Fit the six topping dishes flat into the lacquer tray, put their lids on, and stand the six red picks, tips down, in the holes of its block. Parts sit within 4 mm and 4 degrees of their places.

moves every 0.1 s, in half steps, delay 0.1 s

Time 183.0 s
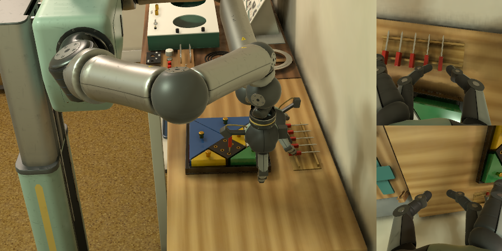C533 R536726533500600509499491600030t500475645i523602630m500523646r477603629e492635471 L566753595552585511509507401028t500523645i523398629m500478647r477398629e521652648

hold
hold
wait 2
L498502502t500498500m500502500
L498508502t500494500m500506500
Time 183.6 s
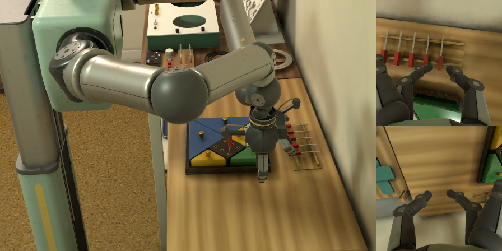C533 R536726533500600509499491600030t500475645i523602630m500523646r477603629e492635471 L566753595552585511509507401027t500523645i523398629m500478647r477398629e521652648

L498516504
L498522504t500494500m500506500
L498518502t500494500m500506500
L498510502t500494500m500506500
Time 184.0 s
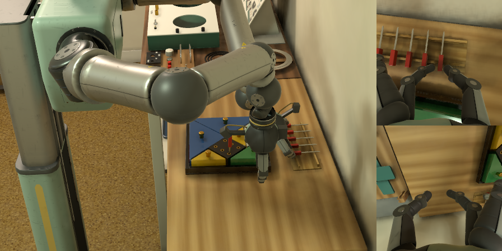C533 R536726533500600509499491600030t500475645i523602630m500523646r477603629e492635471 L566757595552585511509507401014t500517645i523398629m500485647r477398629e521655648

Lt500494500m500506500
Lt500494500m500506500
Lt500498499m500504498
Lt500495497i500503503m500510495r500502502
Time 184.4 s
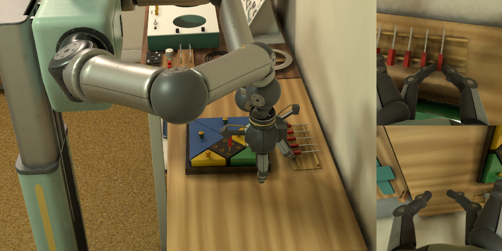C533 R536726533500600509499491600030t500475645i523602630m500523646r477603629e492635471 L566758595552585511509507401007t500513646i523398629m500489648r477398629e521655648

Lt500491495i500506505m500516492r500505504
Lt500489495i500506505m500516492r500506505
L498496502i500506505m500516493r500506505
L498488502i500506505r500506505
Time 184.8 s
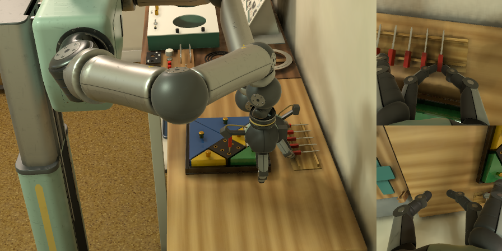C533 R536726533500600509499491600030t500475645i523602630m500523646r477603629e492635471 L566758595552585511509507401005t500512645i523403634m500490646r477403634e521655648

L498466502i500507505r500507505
L498444502496498504500i500507505r500507504
L500428504485498513500i500506504r500507504
L502426506475498523500i500506504r500507504
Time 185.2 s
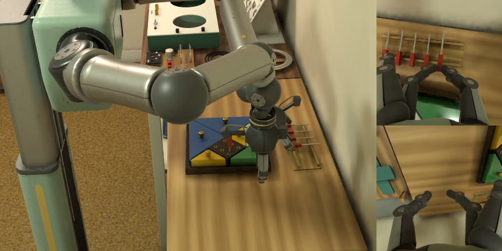C533 R536726533500600509499491600030t500475645i523602630m500523646r477603629e492635471 L566748595548587507510503401005t500512645i523411640m500490646r477412639e521649653

L506434506464496534500i500504502r500507504
L504450506457492544500r500507504
L490458505453488545500i500501501r500506503
L470462504451484547500i500503502r500505502
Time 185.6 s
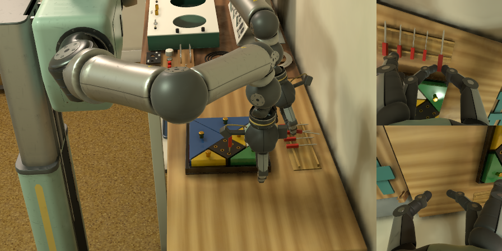C533 R536726533500600509499491600030t500475645i523602630m500523646r477603629e492635471 L565736596521596481519477405005t500512645i523415642m500490646r477419644e518647673

L448466505453478547500i500502501
L430470504457474548500i500498499
L424472502459472548500i500499499
L424474502461468550500e466550572
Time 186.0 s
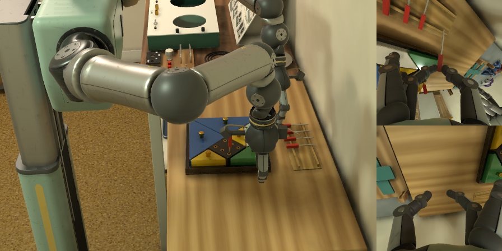C533 R536726533500600509499491600030t500475645i523602630m500523646r477603629e492635471 L551729595495587451548459422005t500512645i523415642m500490646r477423645e512655691

L424478502465464550500i500499499e460552570
L426482502469462550500i500501500
L426486500473460549500i500503501
L426488500477458551500
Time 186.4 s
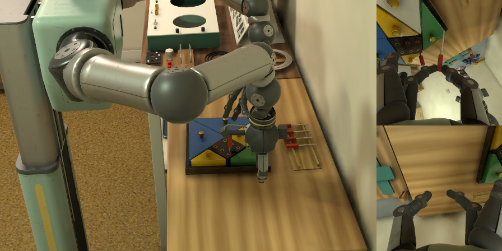C533 R536726533500600509499491600030t500475645i523602630m500523646r477603629e492635471 L535725595484569429581468451005t500512645i523417643m500490646r477423645e501667706

L428490500481456549500i500504502
L430496498485456547500i500504502
L442508497490464539500
L456518498494472532500
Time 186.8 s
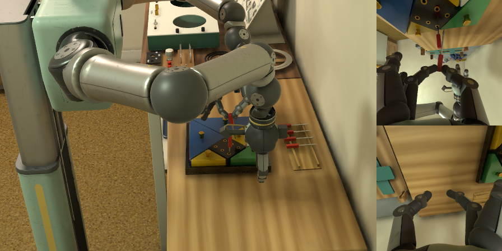C533 R536726533500600509499491600030t500475645i523602630m500523646r477603629e492635471 L521725594488555417598495482005t500512645i523421645m500490646r477423645e488677717

L474520499497482520500
L488516499
L496510500500500502500
hold
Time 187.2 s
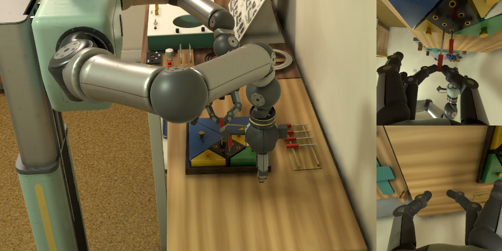C533 R536726533500600509499491600030t500475645i523602630m500523646r477603629e492635471 L518728594490553416599504490005t500512645i523422645m500490646r477423645e485680719

L498500500500500500500
hold
hold
hold
hold
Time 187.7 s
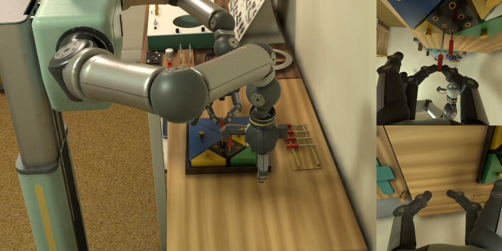C533 R536726533500600509499491600030t500475645i523602630m500523646r477603629e492635471 L518729594490553416599504490005t500512645i523422645m500490646r477423645e485680719

L498498502498498500500
L498498502496498500500
L498500502496498500500
L498504500496498500500
L498510500496498500500
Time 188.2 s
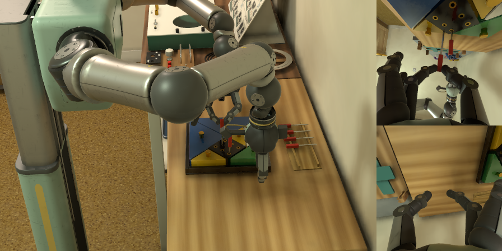C533 R536726533500600509499491600030t500475645i523602630m500523646r477603629e492635471 L518729594491551414600504492005t500512645i523422645m500490646r477423645e483681719

L498516500
L498520500
L498520500
L498522502
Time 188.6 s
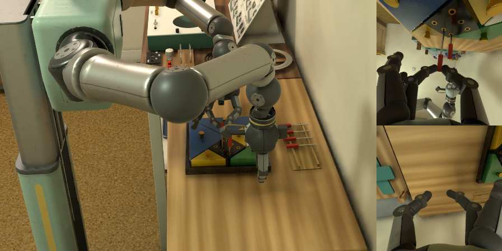C533 R536726533500600509499491600030t500475645i523602630m500523646r477603629e492635471 L518733594491549413600504492005t500512645i523422645m500490646r477423645e483684719

L498522502
L500520500500500502500
L502518500
L502512500
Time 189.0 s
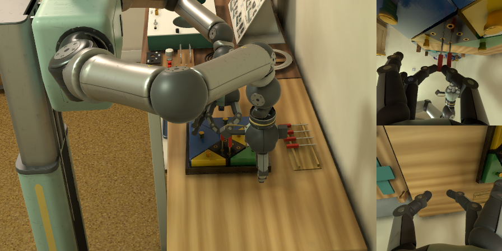C533 R536726533500600509499491600030t500475645i523602630m500523646r477603629e492635471 L518737594491549413600505492005t500512645i523422645m500490646r477423645e483685718

L500506500
hold
hold
hold
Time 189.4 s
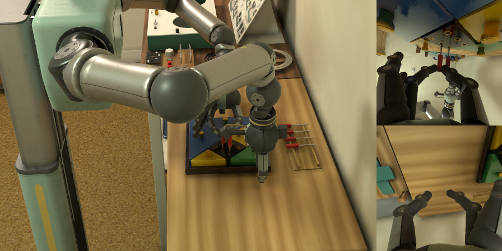C533 R536726533500600509499491600030t500475645i523602630m500523646r477603629e492635471 L518739594491549413600505492005t500512645i523422645m500490646r477423645e483686718

Lt500495498m500508497
Lt500499500m500501500
L498500502t500501500m500499500
hold
L498500500t500501499m500500499
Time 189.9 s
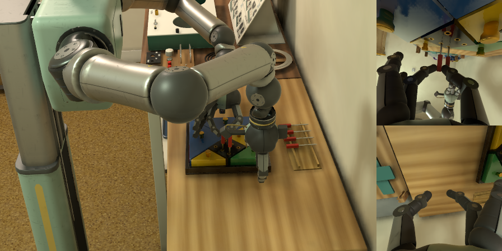C533 R536726533500600509499491600030t500475645i523602630m500523646r477603629e492635471 L518739594491549413600505492008t500514645i523422645m500488647r477423645e483686718

Lt500502500i500498499m500499500r500498499
L498500502t500506500i500497499m500495500r500497499
L498498504t500509500i500487493m500491500r500486493
L500488506t500509500i500484490m500491500r500483491
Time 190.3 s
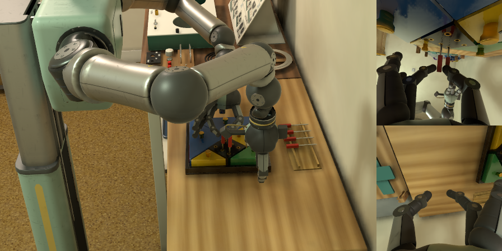C533 R536726533500600509499491600030t500475645i523602630m500523646r477603629e492635471 L518739594491549414600505492017t500518645i523417643m500484647r477418643e483686718

L500474506t500506500i500484489r500484490e504482504
L504454504504502492500t500503500i500488491r500489492
L512440503511506483500i500491493
L528450506520510467500
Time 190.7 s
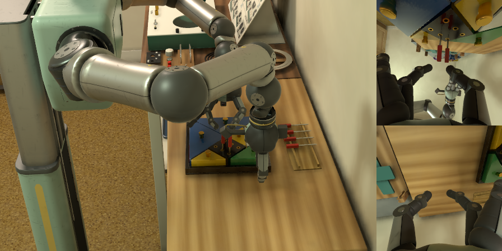C533 R536726533500600509499491600030t500475645i523602630m500523646r477603629e492635471 L520730595492553416600499490028t500524645i523401632m500478647r477401633e484680719

L540468506529516454500r500496496
L550484507537522444500
L554494509543526442500i500499499
L554496509545528444500
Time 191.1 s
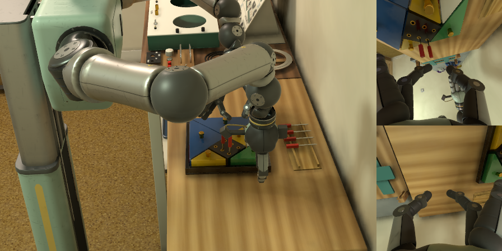C533 R536726533500600509499491600030t500475645i523602630m500523646r477603629e492635471 L531726598505574433589467470028t500524645i523398630m500478647r477401632e495670713

L554496509547530447500r500498498e561442441
L554498509549532451500e560438433
L554498507551534453500
L554502509554536457500r500497498
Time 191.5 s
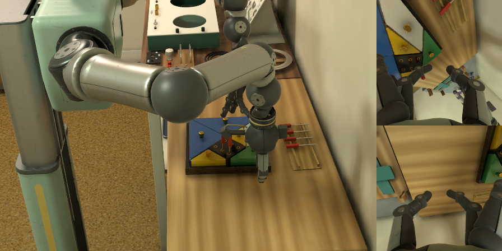C533 R536726533500600509499491600030t500475645i523602630m500523646r477603629e492635471 L544726600523588460561454436029t500524645i523397629m500478647r477402633e507657700

L554510509556536459500
L554526507558536463500r500496496e544444396
L552542509560536467500r500497497e538450388
L550552509558534473500e531466384
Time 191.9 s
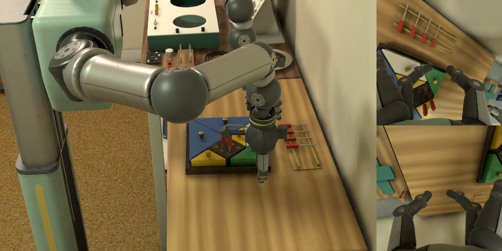C533 R536726533500600509499491600030t500475645i523602630m500523646r477603629e492635471 L557731602541591490528477407029t500524645i523397629m500478647r477399630e517646679

L546560509555530479500e523478383
L532560508539520486500e515504409
L518562505525512491500
L506558504510506495500
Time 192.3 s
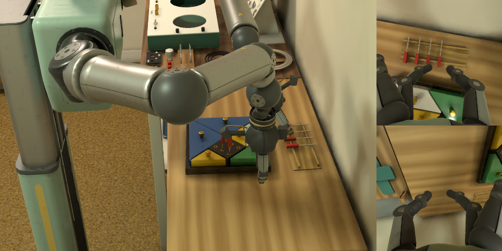C533 R536726532500600509499491600030t500475645i523602630m500523646r477603629e492635471 L565744604551585511511506401029t500524645i523397629m500478647r477398629e520645659

L498552504
L496536502
L498520502
hold
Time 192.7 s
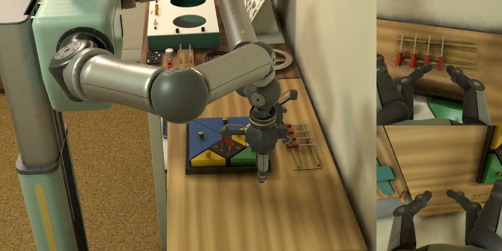C533 R536726533500600509499491600030t500475645i523602630m500523646r477603629e492635471 L566753604552584511510507401029t500524645i523397629m500478647r477398629e521651657

hold
hold
hold
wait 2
L498502502t500498500m500502500
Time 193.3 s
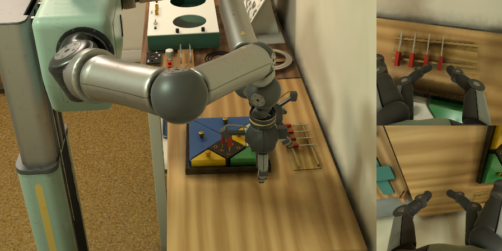C533 R536726533500600509499491600030t500475645i523602630m500523646r477603629e492635471 L566753604552585511510507401029t500524645i523397629m500478647r477398629e521651657

L498508502t500495500m500506500
L496518502
L498522502t500495500m500506500
L498520502502500500500t500495500m500506500
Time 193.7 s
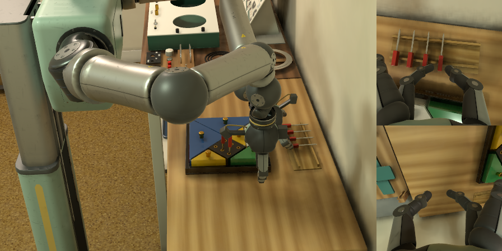C533 R536726533500600509499491600030t500475645i523602630m500523646r477603629e492635471 L565756604552585511510507401019t500519645i523397629m500483647r477398629e521653657

L498512502t500495500m500506500
L496504502500500500500t500495500m500506500
Lt500496500m500506499
Lt500495500m500506499
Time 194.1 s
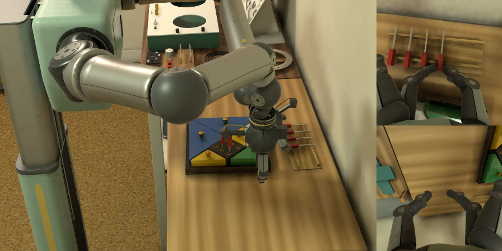C533 R536726533500600509499491600030t500475645i523602630m500523646r477603629e492635471 L565758604552585512510508401008t500515645i523397629m500489647r477398629e521655656

Lt500498499m500504498
Lt500495498i500504503m500510496r500503503
Lt500491495i500506505m500516492r500506505
Lt500490495i500506505m500516492
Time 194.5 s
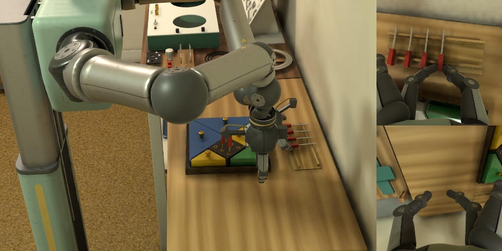C533 R536726533500600509499491600030t500475645i523602630m500523646r477603629e492635471 L565758604552585512510508401005t500514645i523401631m500491647r477400631e521655656

L498492500t500489496i500506505m500516493r500506505
L498474500t500490496i500506505r500506505
L496452502496500502500i500507505r500507505
L486434501489500511500i500507504r500507505
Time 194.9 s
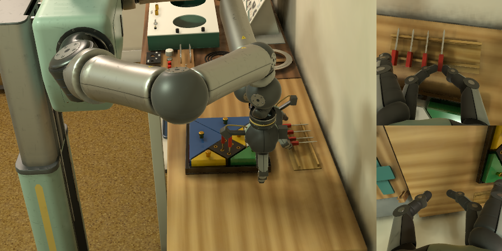C533 R536726533500600509499491600030t500475645i523602630m500523646r477603629e492635471 L565753604552585511510507401005t500513644i523408637m500491647r477407637e521651658

L474424501479498521500i500507504
L462432498466494532500i500507504r500505503
L454446497458492542500i500507504r500503502
L452456497453488545500i500507504
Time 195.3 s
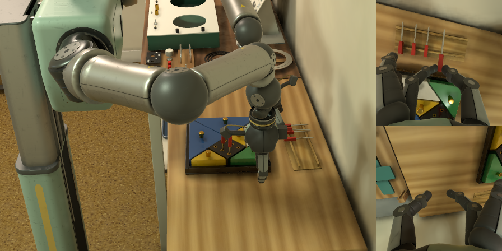C533 R536726533500600509499491600030t500475645i523602630m500523646r477603629e492635471 L557739603531595491514486402005t500513644i523416642m500491647r477413641e517645676

L452460495451484547500
L454464493453480549500
L458468496455476550500
L460472496457472550500
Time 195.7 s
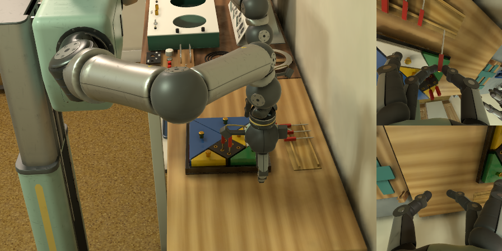C533 R536726533500600509499491600030t500475645i523602630m500523646r477603629e492635471 L547731601501592460538463415005t500513644i523421645m500491647r477414642e511651693

L462474496461468550500
L462478496463464550500
L464480494467462550500
L464484494471458550500
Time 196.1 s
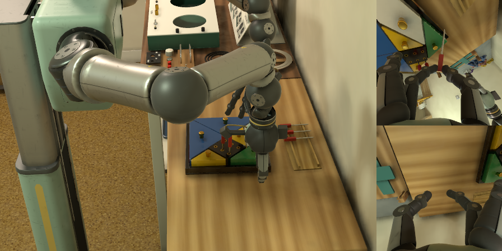C533 R536726533500600509499491600030t500475645i523602630m500523646r477603629e492635471 L539726599484574435572464441005t500513644i523421645m500491647r477414642e503662705

L466486494477458549500e460546540
L466490492481456549500e460542536
L468494492485456547500
L472506494490460541500
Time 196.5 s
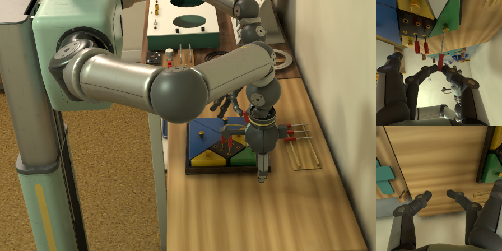C533 R536726533500600509499491600030t500475645i523602630m500523646r477603629e492635471 L532724597485557419596489474005t500513644i523421645m500491647r477414642e494672713

L478518495494468534500
L486520495497482520500
L494516498500492508500
L498510500
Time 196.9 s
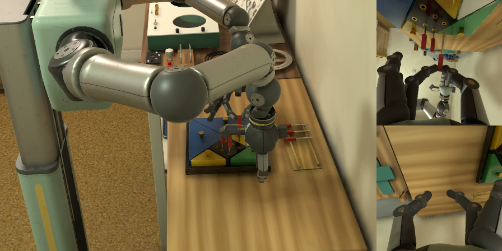C533 R536726533500600509499491600030t500475645i523602630m500523646r477603629e492635471 L529728596489553416599505490005t500513644i523421645m500491647r477414642e490677716

hold
hold
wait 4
L498498500498500500500
L498498500496498500500
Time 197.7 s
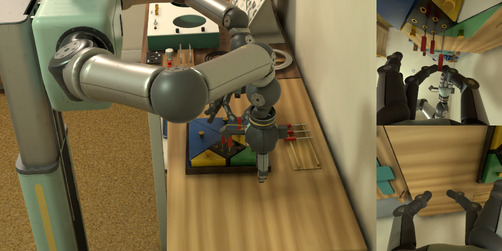C533 R536726533500600509499491600030t500475645i523602630m500523646r477603629e492635471 L529729596490553416599505491005t500513644i523421645m500491647r477414642e490678716

L496500500494498500500
L494504500494498502500
L496510502
L498516502
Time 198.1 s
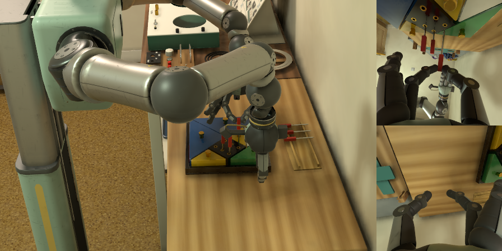C533 R536726533500600509499491600030t500475645i523602630m500523646r477603629e492635471 L529729596490550414600505492005t500513644i523421645m500491647r477414642e488679717

L498520500
L498520498
L498520500
L500522500
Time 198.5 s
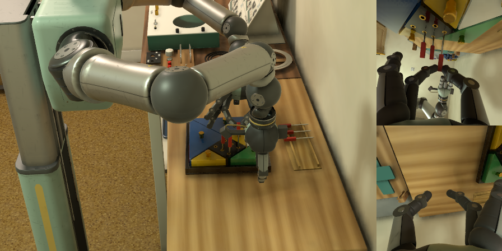C533 R536726533500600509499491600030t500475645i523602630m500523646r477603629e492635471 L529734596490550414600505492005t500513644i523421645m500491647r477414642e488681716

L500520500
L502518502500500502500
L502512502
L500504500
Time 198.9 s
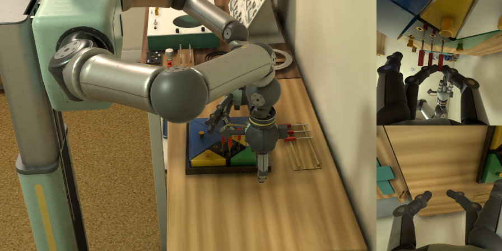C533 R536726533500600509499491600030t500475645i523602630m500523646r477603629e492635471 L530739596490550414599506492005t500513644i523421645m500491647r477414642e488683715

hold
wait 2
L498500502t500495498m500508497
Lt500499500m500501500
Lt500501500m500499500
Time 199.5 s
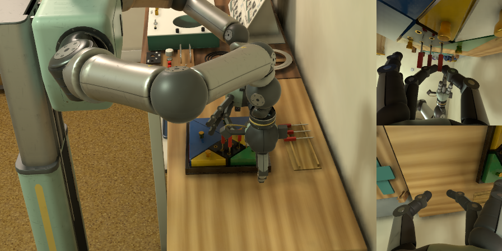C533 R536726533500600509499491600030t500475645i523602630m500523646r477603629e492635471 L530739596490550414599506492006t500514645i523421645m500490647r477414642e488683715

Lt500501500
Lm500500499
L498500500t500501500m500499500
L498500502t500505500i500498499m500495500r500499499
L498498504t500510500i500488493m500489500r500492494
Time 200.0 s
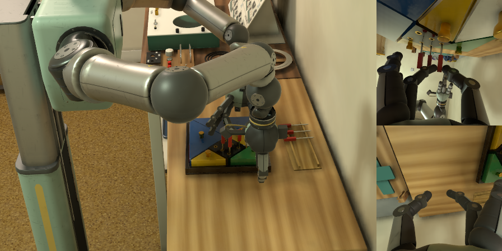C533 R536726533500600509499491600030t500475645i523602630m500523646r477603629e492635471 L530739596490550414599506492011t500516645i523421645m500488647r477414642e488683715

L500488506t500510500i500486492r500488491
L500476506t500506500i500487492r500489492
L504456504502502492500t500502500i500488491r500491493
L508440504509506482500i500490492r500494495
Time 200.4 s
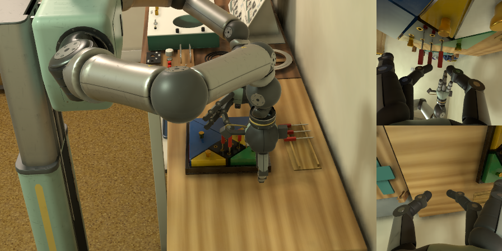C533 R536726533500600509499491600030t500475645i523602630m500523646r477603629e492635471 L531734597490550414600504491029t500524645i523405636m500478647r477402633e488681716

L520446509520510469500
L529466514529516456500
L535484516537524448500i500498498r500499499e541438478
L541492516541528444500r500499499
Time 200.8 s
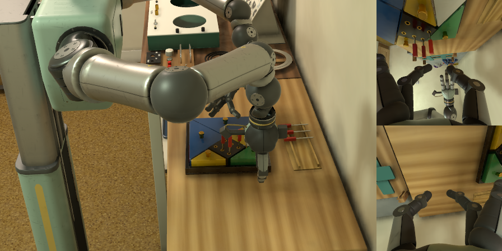C533 R536726533500600509499491600030t500475645i523602630m500523646r477603629e492635471 L537726600499568427595477477029t500524645i523398630m500478647r477398630e494669714

L541496516543532446500
L539498518545534450500
L539498518547534453500
L539498516549536455500
